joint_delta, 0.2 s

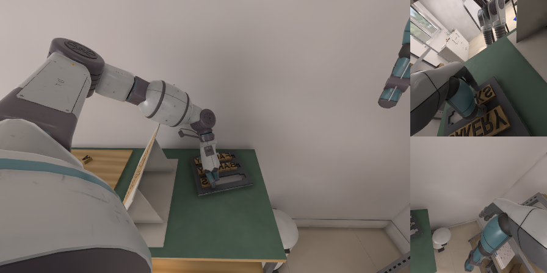R joints 118 20 -63 111 70 -113 81, 597 76 1374, 0 0 -100, 100 0 0, 119, tips 21 -14 152, 30 130 154, 6 130 155. L joints -55 109 40 95 138 -61 -124, 529 449 864, 11 -8 -99, 46 89 -2, 27, tips 21 -25 153, 22 -91 154, 8 -54 86. Torso joints 508. Base. Camera 154 65 1493, 53 60 -60, 75 -66 0

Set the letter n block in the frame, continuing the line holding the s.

Rt500500500m500500500 L510494499507496497511501t500500500i500500500m500500504 B500500500
